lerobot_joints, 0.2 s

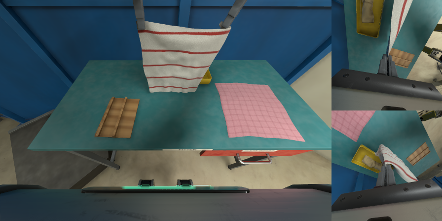R joints 113 37 -92 70 117 -97 165, 519 -186 1178, 2 29 -96, -80 58 16, 2. L joints 125 13 -111 65 -58 92 -42, 517 72 1176, 7 0 -100, -100 -1 -7, 2. Torso joints 436. Base. Head 0 55. Camera 112 0 1298, 57 0 -82, 0 -100 0
{"right_j1.pos": 113.2, "right_j2.pos": 37.2, "right_j3.pos": -92.1, "right_j4.pos": 70.1, "right_j5.pos": 117.0, "right_j6.pos": -96.6, "right_j7.pos": 164.7, "right_grip.pos": 2, "left_j1.pos": 124.5, "left_j2.pos": 13.2, "left_j3.pos": -110.6, "left_j4.pos": 65.4, "left_j5.pos": -58.1, "left_j6.pos": 91.6, "left_j7.pos": -42.4, "left_grip.pos": 2, "t1.pos": 436.4, "forward.pos": 0.0, "left.pos": 0.0, "turn_left.pos": 0.0, "pan.pos": -0.1, "tilt.pos": 55.0}

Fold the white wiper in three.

{"right_j1.pos": 112.8, "right_j2.pos": 36.1, "right_j3.pos": -92.8, "right_j4.pos": 67.2, "right_j5.pos": 117.3, "right_j6.pos": -95.7, "right_j7.pos": 166.2, "right_grip.pos": 0, "left_j1.pos": 123.4, "left_j2.pos": 12.0, "left_j3.pos": -110.8, "left_j4.pos": 62.6, "left_j5.pos": -58.8, "left_j6.pos": 91.3, "left_j7.pos": -43.9, "left_grip.pos": 0, "t1.pos": 436.9, "forward.pos": 0.0, "left.pos": 0.0, "turn_left.pos": 0.0, "pan.pos": -0.1, "tilt.pos": 54.9}
